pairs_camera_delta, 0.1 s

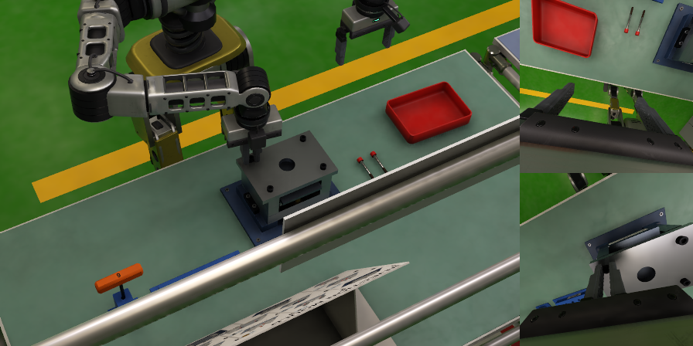R -18 -34 1664, -2 60 80, 95 -23 20, 12. L 226 -269 1768, -2 60 80, -88 36 -29, 110. Base. Camera 2374, 2 -60 -80

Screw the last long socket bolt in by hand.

R: position x=+0 y=+0 z=+0 rotation rx=-0.9 ry=+17.5 rz=+23.7 grip=-12 | L: position x=+0 y=+0 z=+0 grip=+1
